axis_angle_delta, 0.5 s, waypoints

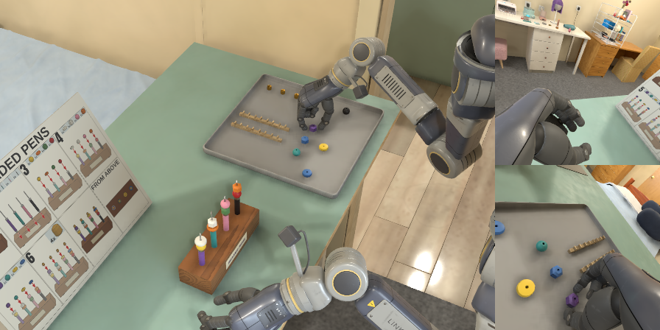R 382 -461 21, 0 0 -100, 99 16 0, 13, tips 15 27 124, 15 67 126, 6 43 74, -10 40 66, -22 39 60. L 526 190 160, 73 -37 -57, -45 -89 0, 25, tips 15 -27 124, 21 -66 125, 4 -67 125, -12 -67 122, -27 -69 109. Base. Camera 393 808 1111, 9 -71 -70, -99 -12 0

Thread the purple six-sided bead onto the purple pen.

right position: 0.0 0.0 0.0; gripper: 0.4; thumb: 0.0 0.3 0.0; index: 0.1 -1.0 -0.1; middle: 0.0 0.0 -0.1; ring: 0.0 0.0 0.0; little: 0.0 0.0 0.0
left position: 0.0 0.0 0.0; gripper: 2.5; thumb: 0.0 0.0 0.0; index: 0.0 -0.1 0.0; middle: 0.0 0.0 0.0; ring: 0.0 0.0 0.0; little: 0.0 0.0 0.0
base: 0.0 0.0 0.0
